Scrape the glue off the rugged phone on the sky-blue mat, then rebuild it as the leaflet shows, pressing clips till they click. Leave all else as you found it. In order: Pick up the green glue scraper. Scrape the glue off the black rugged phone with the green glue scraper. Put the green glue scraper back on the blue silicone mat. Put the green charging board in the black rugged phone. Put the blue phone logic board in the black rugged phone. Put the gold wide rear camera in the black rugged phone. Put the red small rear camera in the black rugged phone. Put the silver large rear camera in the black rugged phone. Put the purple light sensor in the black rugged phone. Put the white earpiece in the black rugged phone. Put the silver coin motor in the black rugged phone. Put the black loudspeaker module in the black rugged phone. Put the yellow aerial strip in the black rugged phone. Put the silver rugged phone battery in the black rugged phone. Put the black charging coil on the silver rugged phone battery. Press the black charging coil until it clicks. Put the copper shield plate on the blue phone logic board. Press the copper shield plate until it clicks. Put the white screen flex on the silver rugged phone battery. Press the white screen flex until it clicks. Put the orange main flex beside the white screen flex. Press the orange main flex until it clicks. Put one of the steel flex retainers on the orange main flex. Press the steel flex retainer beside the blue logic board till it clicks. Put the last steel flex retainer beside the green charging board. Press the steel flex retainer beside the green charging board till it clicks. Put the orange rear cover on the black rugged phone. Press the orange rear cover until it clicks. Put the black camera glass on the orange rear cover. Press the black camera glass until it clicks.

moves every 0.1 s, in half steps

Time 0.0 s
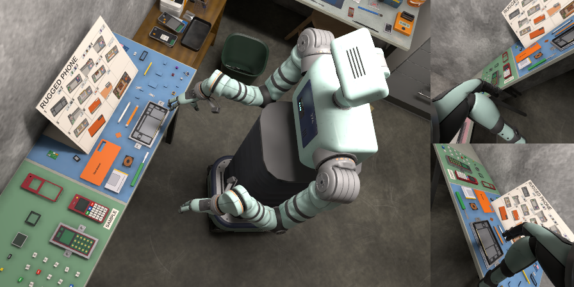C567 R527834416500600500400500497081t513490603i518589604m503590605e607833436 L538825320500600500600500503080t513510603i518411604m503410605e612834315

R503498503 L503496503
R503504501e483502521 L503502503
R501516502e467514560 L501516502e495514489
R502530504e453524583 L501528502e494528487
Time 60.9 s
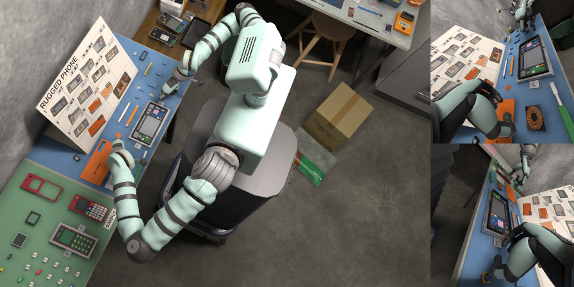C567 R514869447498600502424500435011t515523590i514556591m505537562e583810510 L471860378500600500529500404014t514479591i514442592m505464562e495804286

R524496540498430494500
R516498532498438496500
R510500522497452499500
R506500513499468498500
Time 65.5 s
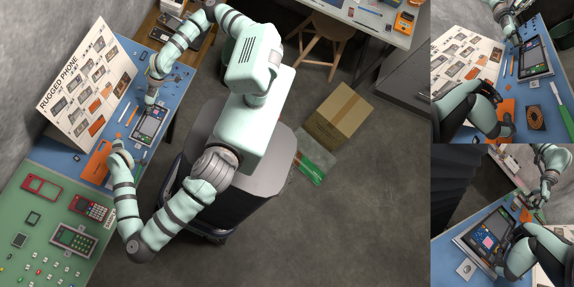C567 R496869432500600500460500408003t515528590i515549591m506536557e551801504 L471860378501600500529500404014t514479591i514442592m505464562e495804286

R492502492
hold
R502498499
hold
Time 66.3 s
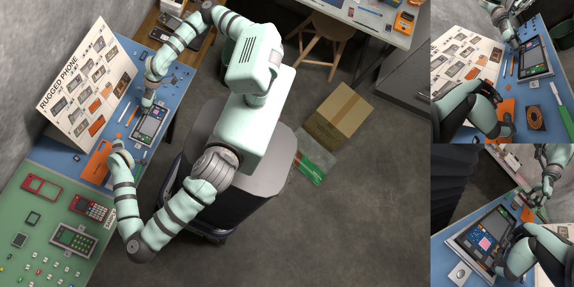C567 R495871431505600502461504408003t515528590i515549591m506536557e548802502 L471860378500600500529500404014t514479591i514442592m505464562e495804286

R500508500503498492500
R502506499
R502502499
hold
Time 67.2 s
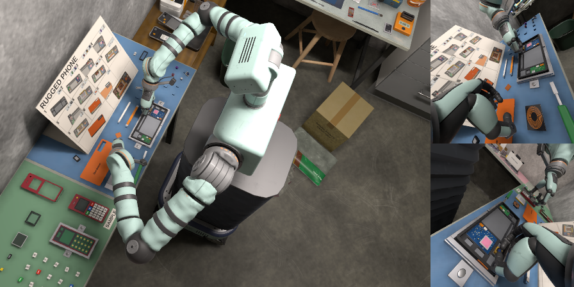C567 R494872431507600503461506408003t515527590i515550592m506536557e547802500 L471860378501600500529500404014t514479591i514442592m505464562e495804286

hold
Rt500499500i500502500m500500502
Rm500500504
hold
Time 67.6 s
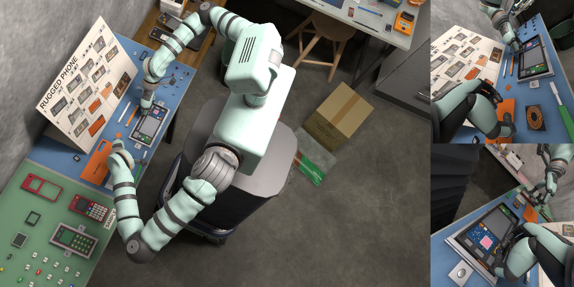C567 R494872431507600503461506408006t515526590i515552592m506536560e547802500 L471860378501600500529500404014t514479591i514442592m505464562e495804286

Rm500500503
R503490501
R503482503
R508480514
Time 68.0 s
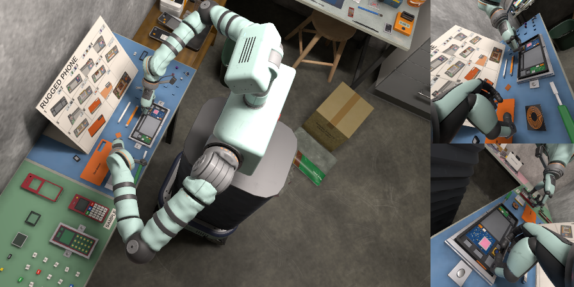C567 R495870432507600503461506408006t515526590i515552592m506536562e547801501 L471860378501600500529500404014t514479591i514442592m505464562e495804286

R515484530
R527490553501500502500
R538494573503500503500
R544496586503498503500
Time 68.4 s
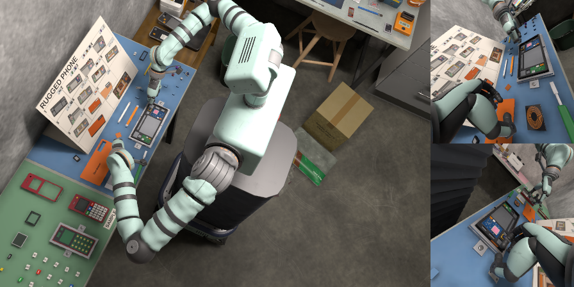C567 R501868445506600505461506408006t515526590i515552592m506536562e555797508 L471860378501600500529500404014t514479591i514442592m505464562e495804286

R547498593
R546498596501498502500
R545498594503498503500
R544498586503498503500
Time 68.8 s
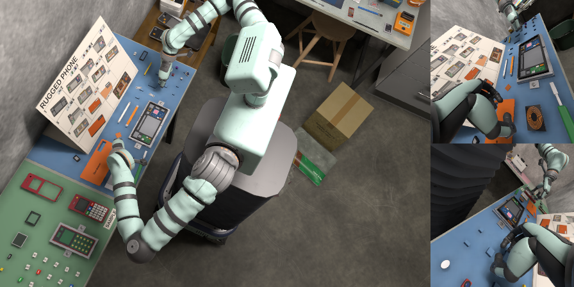C567 R511868465503600506462507408006t515526590i515552592m506536562e571792516 L471860378501600500529500404014t514479591i514442592m505464562e495804286

R537498576e549474518
R527502553
R516504532
R506502515
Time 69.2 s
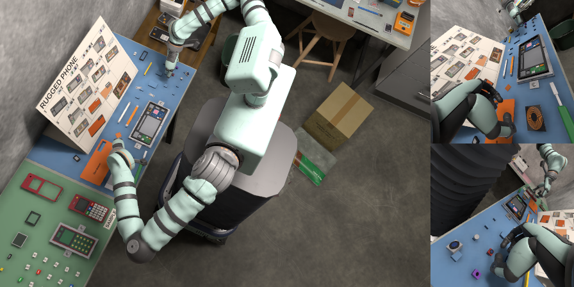C567 R516869476503600506463507407006t515526590i515552592m506536562e579788519 L471860379500600500529500404014t514479591i514442592m505464562e495804286

hold
hold
hold
hold
R506500498501500502500
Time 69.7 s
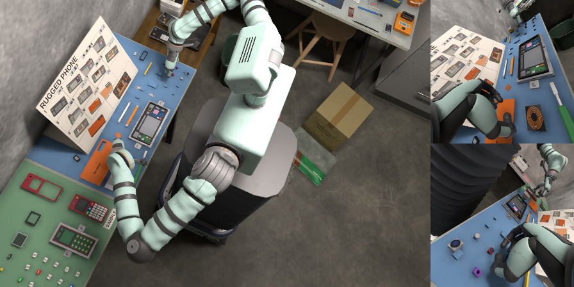C567 R516869476503600506463507407006t515526590i515552592m506536562e579788519 L471860379500600500529500404014t514479591i514442592m505464562e495804286

R507502497501502502500
R507506497
R507510497500504500500
R506512498
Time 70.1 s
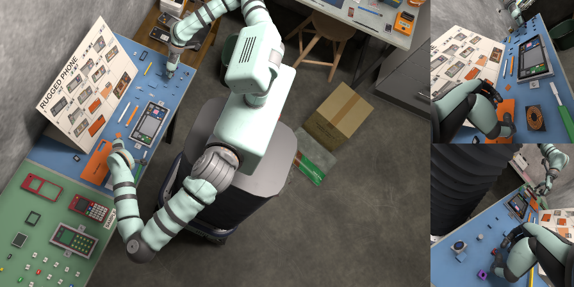C567 R517872475503600507461507408006t515526590i515552592m506536562e580789519 L471860378500600500529500404014t514479591i514442592m505464562e495804286

R504510498
R502506499
R502504499
hold
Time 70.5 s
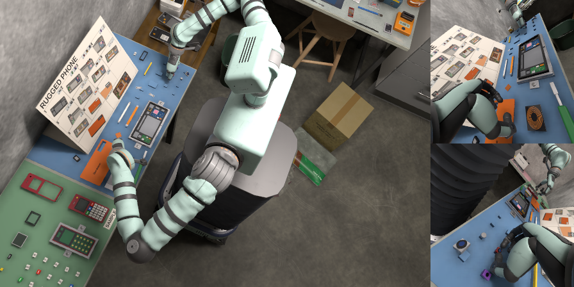C567 R517874475503600507461507408006t515526590i515552592m506536562e580790518 L471860379500600500529500404014t514479591i514442592m505464562e495804286

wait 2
Rt500505500i500495500
hold
Ri501495500
Rt500503500i501495500
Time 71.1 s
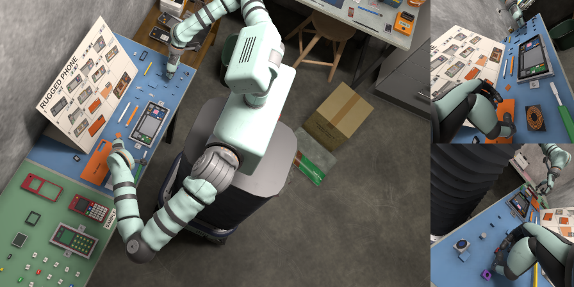C567 R517873475503600507461507408000t515529590i515548592m506536562e580790518 L471860379500600500529500404014t514479591i514442592m505464562e495804286

Rt500500499i500498499
Ri500498498m500500498
R502494499t500501498
R502486499t500503499i500497499m500500497
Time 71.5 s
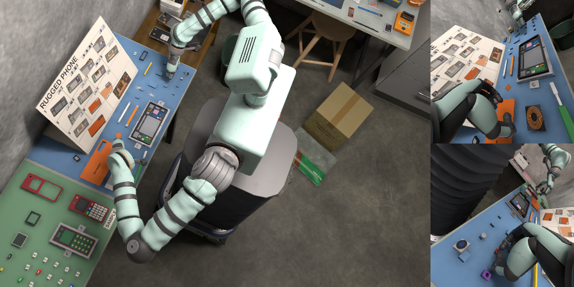C567 R517873475503600507461507408001t515528590i515547591m506536561e580790518 L471860379500600500529500404014t514479591i514442592m505464562e495804286

R501478497
R499472492
R490476478502500499500m500501498
R480488459504500498500
